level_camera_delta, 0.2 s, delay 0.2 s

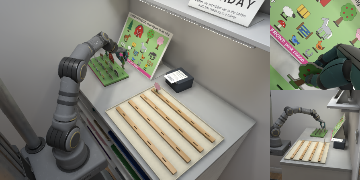R -83 650 960, 8 100 3, 82 -8 57, 0, tips 13 35 104, 18 46 105, 3 45 105. Base. Camera 769, -1 68 73, 100 1 0

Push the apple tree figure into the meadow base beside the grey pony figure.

R456522565501501500501t502514494i499492497m501494497 B500500500
